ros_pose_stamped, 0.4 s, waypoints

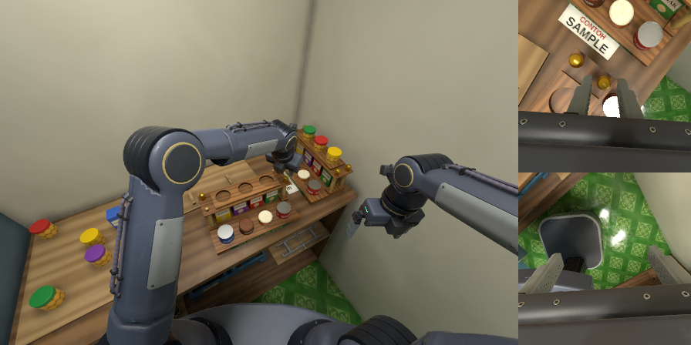R 310 -289 232, 0 0 -100, 0 -100 0, 110. L 572 -91 189, 33 -19 -93, -50 -87 0, 31. Base. Head 1 46. Camera 53 0 726, 69 1 -73, 1 -100 0
right_pose: {position: {x: 0.3100, y: -0.2891, z: 0.2324}, orientation: {x: -1.000, y: 0.000, z: 0.001, w: 0.000}}
right_gripper: {position: 0.1100}
left_pose: {position: {x: 0.5716, y: -0.0911, z: 0.1887}, orientation: {x: 0.948, y: -0.254, z: 0.185, w: 0.048}}
left_gripper: {position: 0.0313}
base: {forward: 0.0000, left: 0.0000, turn_left: 0.000}
head: {pan: 0.013, tilt: 0.811}

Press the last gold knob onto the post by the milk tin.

right_pose: {position: {x: 0.3101, y: -0.2887, z: 0.2324}, orientation: {x: -1.000, y: 0.000, z: 0.001, w: 0.000}}
left_pose: {position: {x: 0.5717, y: -0.0907, z: 0.1885}, orientation: {x: 0.948, y: -0.254, z: 0.186, w: 0.048}}
base: {forward: 0.0000, left: -0.0020, turn_left: -0.114}
